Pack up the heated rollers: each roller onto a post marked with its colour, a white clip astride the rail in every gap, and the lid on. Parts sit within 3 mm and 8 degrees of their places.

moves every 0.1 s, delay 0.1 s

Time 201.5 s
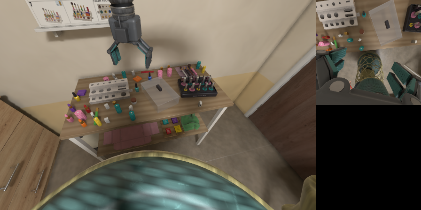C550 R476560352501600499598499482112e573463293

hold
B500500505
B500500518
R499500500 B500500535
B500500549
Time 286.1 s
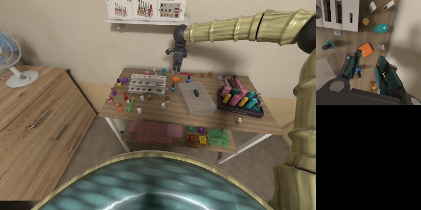C550 R532613434506596526528473592046e609526335

R460506524507500500500e463505517
R467510523e466511517
R478515519500500500500e474516515
R488516514497500500500
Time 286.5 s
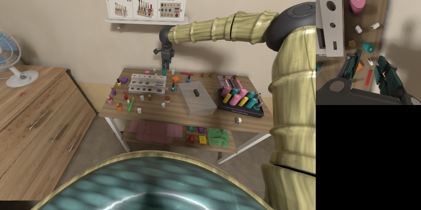C550 R515616445507594534528466590046e593529343

R496511508496500501500
R500504503497500501500
R501501501
hold
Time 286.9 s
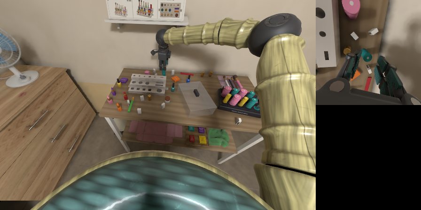C550 R512621449506596528529471591046e587535347

hold
R501500500
hold
hold
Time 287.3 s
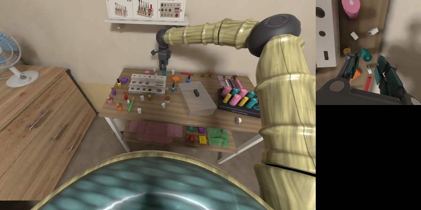C550 R512621449506596529529471591046e587535347

hold
hold
hold
R500500499
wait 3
R500507502496500500500
R501514503492500501500
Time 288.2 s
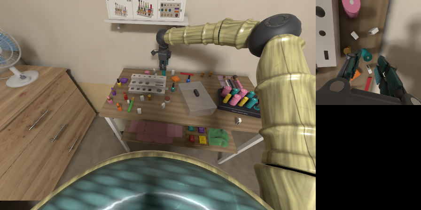C550 R512621449506596529529471591046e588535347

R501517504492500501500
R501516504493500501500
R500514503495500501500e494517506
R500512502497500500500e497514504
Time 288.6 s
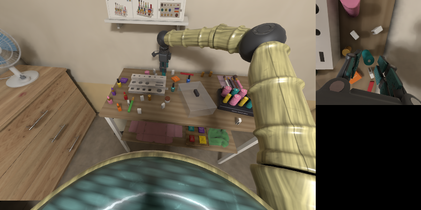C550 R512627450505598517529482594046e584542350

R501508501
hold
hold
R499499500500500500471
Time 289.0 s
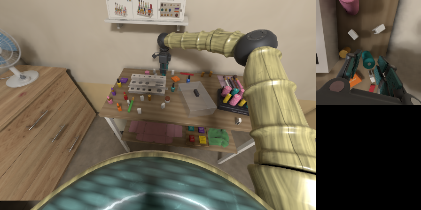C550 R513631451505599515529485594046e583546351

R500500500
hold
hold
hold
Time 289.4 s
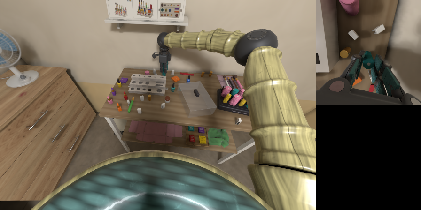C550 R513630451505599515529485594028e583546351

hold
R500500499501500500500
R499493496505500500500
R498483493509500499500
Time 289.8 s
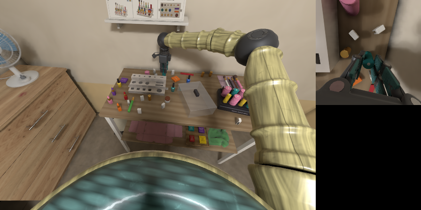C550 R513630451505599516529484594027e583545351

R498474489512500498500
R499470486514500498500e516466485
R504464485509500499500e520469483
R512459483e520472483
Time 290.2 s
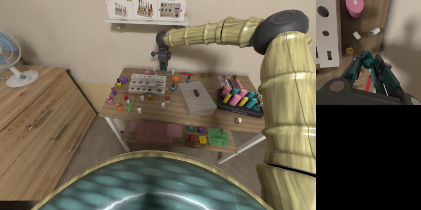C550 R512619446507594534528466589027e589533346

R522462480497500501500e526477481
R530471477495500501500e532484481
R536480477493500501500e534491482
R539488477491500501500e534496483
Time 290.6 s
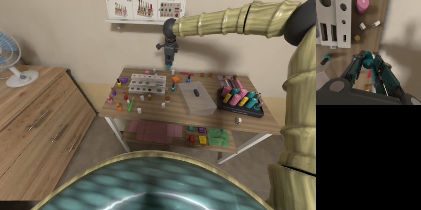C550 R523604437506595531529468590027e601522338

R540494478490500501500e532500484
R541498479489500501500e531503485
R541500478490500501500e531505484
R541500477491500501500e532504482
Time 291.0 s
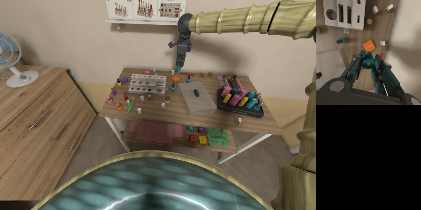C550 R540602427504598518529481594027e615521330

R543500474e535502477
R545499472496500500500e538501472
R545500471e538502470
R545500471498500500500e537502468
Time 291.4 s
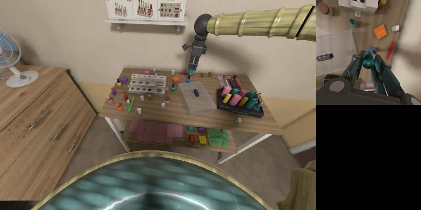C550 R559602415503599512529488595027e631522319

R544501471498500500500e536503466
R545500471498500500500e535505465
R545500471497500500500e533505464
R545500470e532507463
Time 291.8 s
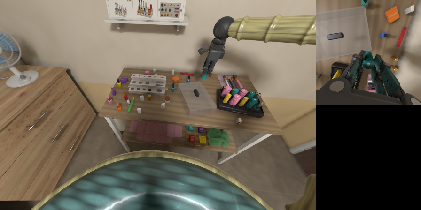C550 R578602403503599510529489595027e647524304

R545499470498500500500e531509462
R545500471498500501500e530511461
R545500471e527511461
R545500471498500500500e525512461
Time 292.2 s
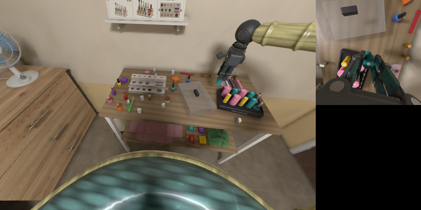C550 R598602390502600508529492595027e660527287

R544499471498500500500e524514460
R545500471e522516460
R545500471498500499500e520517461
R545500470498500500500e519518459
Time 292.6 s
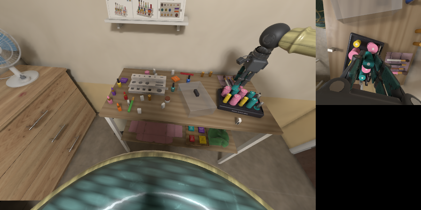C550 R617602377501600507529493595027e671534269

R545500470498500500500e517519460
R545500471e515521461
R541500473e512521464
R536501476
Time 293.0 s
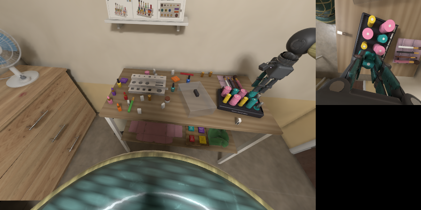C550 R636602364501600506529494596027e679543251

R529502481498500499500
R521503486
R511504494
R503503498
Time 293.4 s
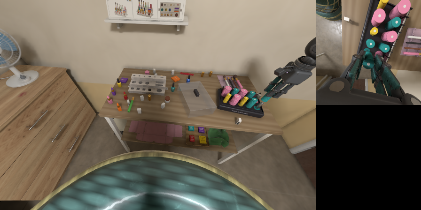C550 R648603356501600504529496596027e682549239

R500501500
hold
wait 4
R499499501
hold
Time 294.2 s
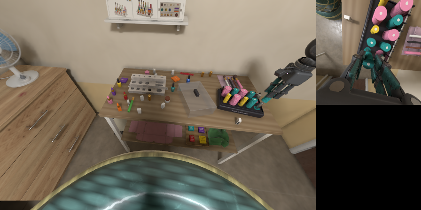C550 R648603356502600504529496596027e682550239

hold
hold
R499505499
R499510499
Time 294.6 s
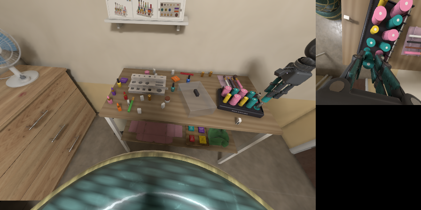C550 R648603357502600504529496596027e682550239

R499512500
R499513500
R499520499
R499526500
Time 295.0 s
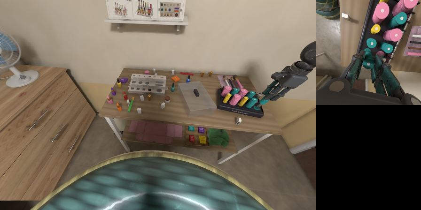C550 R648609356502600504529496596027e682551239

R499525500501500500500
R499519500
R499510500
R499503500
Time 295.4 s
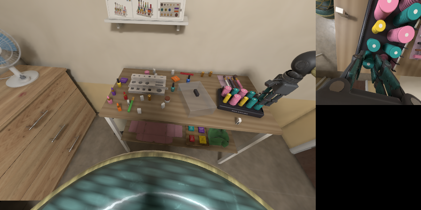C550 R648619356502600504529495596027e682553239

hold
hold
R499500500500500500527
hold
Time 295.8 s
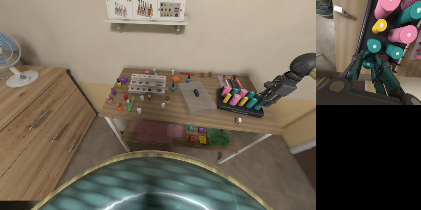C550 R648620356502600504529495596027e683553239

hold
R500499500
hold
hold
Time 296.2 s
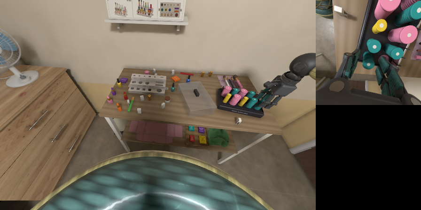C550 R648620356502600504529495596054e683553239

R498494500
R497483500500501500500e500499500
R486479505500503500500e498494509
R469485514500505500500
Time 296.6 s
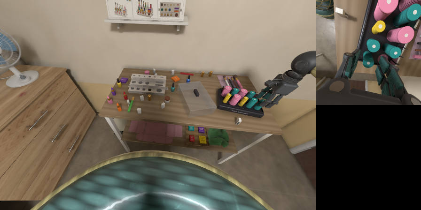C550 R647617356502600505530495595054e682553239

R456492522501507500500
R451495525501508501500
R450497524501509501500
R451498523501510501500e485481540
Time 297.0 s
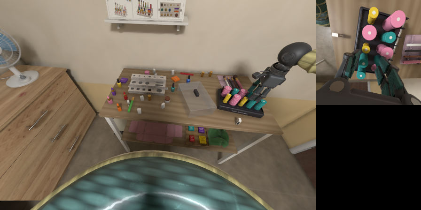C550 R631613364502600505539495592054e679544252

R450500524501511501500e484484540
R450500524502512501500e481483541
R450499524502513501500e479482540
R450499524502513502500e476483541
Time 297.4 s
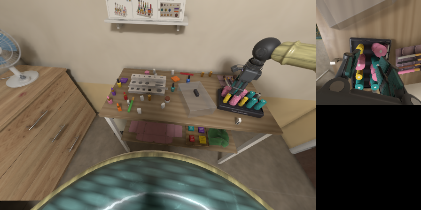C550 R610613375502600506554494584054e671536270

R450500524502514502500e475486540
R451500524502514502500e473486539
R452499524502514502500e471486538
R451499524502515501500e469487538
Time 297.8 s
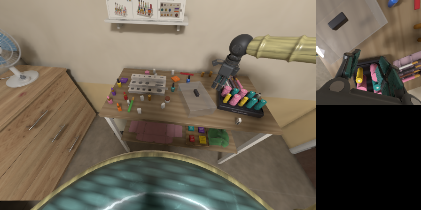C550 R589612385502600508570493571054e660529289

R450500524502515502500e468489537
R451500524502515502500e467490535
R452499524503515502500e465491534
R451499523503515502500e463492533
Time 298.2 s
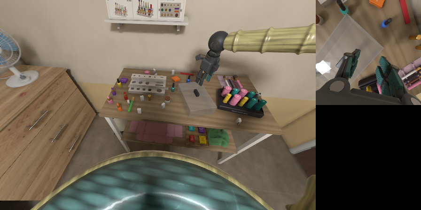C550 R568612396502600510584493553054e646523305

R451500524502515502500e462494532
R452500524502515502500e461495531
R452500524502514502500e460496529
R452499524503514502500e459497527
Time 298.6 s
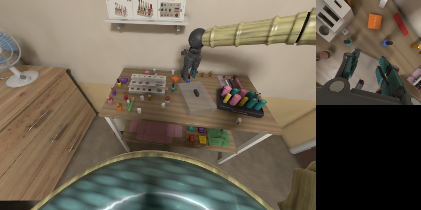C550 R546613406502599512594494532054e629521320

R451499523502514502500e457498526
R451499523502513502500e456499524
R452500524502512502500e456501523
R452500524502512502500e455503522
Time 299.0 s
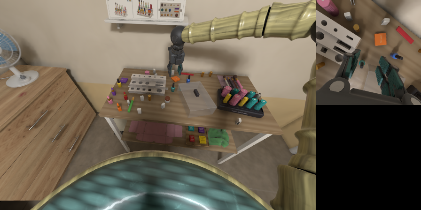C550 R525612417503599514599496512054e609520332

R452499524503512502500e455504520
R452500524503511502500e454506518
R452500524503510502500e452507517
R452502524503508502500e453509515
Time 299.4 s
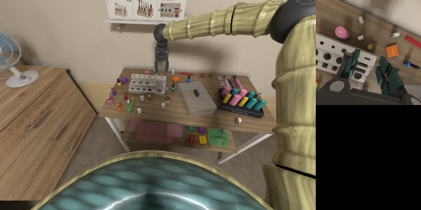C550 R504613428503599516600498493054e589522341

R455505523504507502500e454511514
R460509521504506501500e459513511
R469512518e467515509
R481516513500501501500e478517508
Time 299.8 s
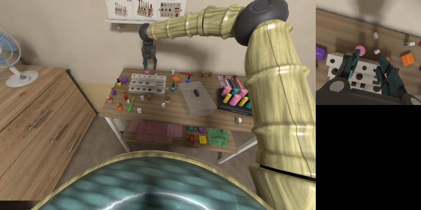C550 R485615437503598519598501482054e569527348

R492514508e488514507
R498509504499500500500
R499503502
R500500500
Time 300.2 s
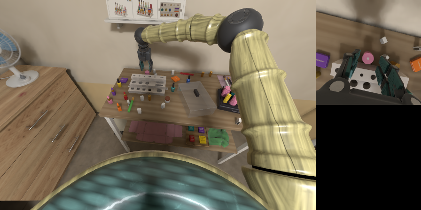C550 R479621441502598518598501481054e562533350

R501500500500500500500
hold
hold
hold
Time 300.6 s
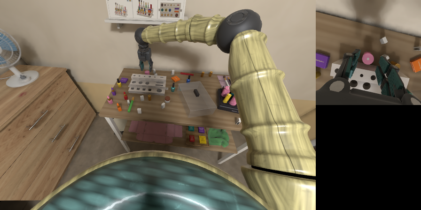C550 R479621442502598517598501481054e561533351

hold
hold
hold
R501500499
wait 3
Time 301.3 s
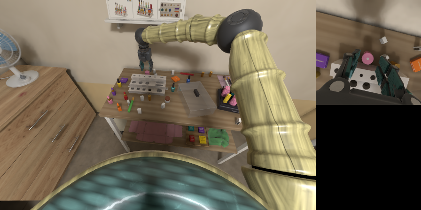C550 R480621441502598517598501481054e562533351

R500507500496500501500
R500514501493500501500
R500518502491500501500
R500516502491500501500
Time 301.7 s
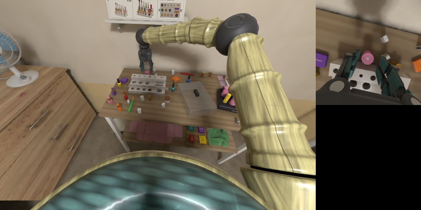C550 R480624442502599512598501481054e561537352

R500514501493500501500
R500512501495500501500
R500508500497500500500
hold
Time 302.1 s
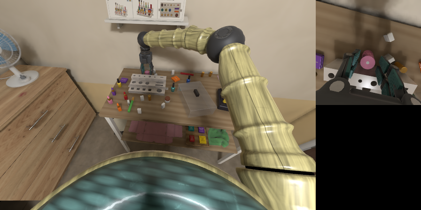C550 R480630442500600501598500481054e557545354

hold
hold
R500500500500500500472
hold
